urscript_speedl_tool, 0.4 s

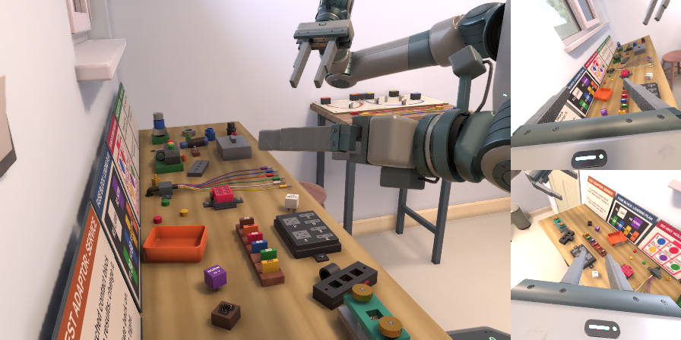R 109 139 944, -36 63 -68, -86 5 50, 46. L 64 164 532, -65 21 73, 75 31 58, 128. Camera 435, -1 34 94, 100 3 0

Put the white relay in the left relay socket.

speedl(in_tool([-0.123, 0.024, 0.205, 0.18, -0.50, -0.28]), a=5) # right
rq_move(163) # right
speedl(in_tool([0.000, 0.000, 0.000, 0.00, 0.00, 0.00]), a=5) # left
rq_move(0) # left
